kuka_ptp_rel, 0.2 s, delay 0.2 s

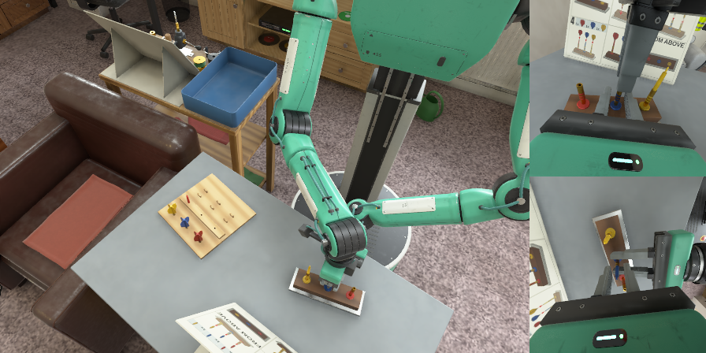R joints 32 0 -41 74 21 -98 132, 592 -9 103, 1 1 -100, -100 5 -1, 22. L joints 41 14 -102 77 -40 -70 -65, 593 -6 59, 96 -9 -26, -10 -100 0, 26. Torso joints 842. Base. Camera 992 -23 1012, -55 -23 -80, -39 92 0

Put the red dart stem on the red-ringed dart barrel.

R: PTP_REL {A1 0.13, A2 0.07, A3 0.23, A4 1.10, A5 0.09, A6 -1.16, A7 0.17}
L: PTP_REL {A1 -0.35, A2 0.38, A3 -0.11, A4 1.12, A5 -0.25, A6 -0.81, A7 -0.33}
